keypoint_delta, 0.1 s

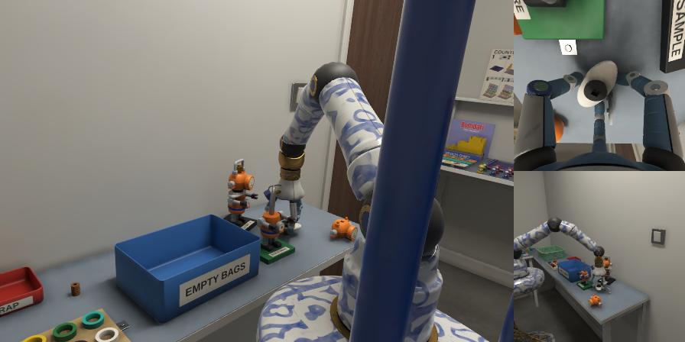R 119 472 1053, 1 100 0, -26 0 97, 54, tips 0 -35 147, 30 18 146, -30 18 146. Base. Camera 1305, 2 28 96, 100 -6 0

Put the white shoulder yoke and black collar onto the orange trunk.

R499489500496498513504500483t500505499i496496499m503497499 B500500500
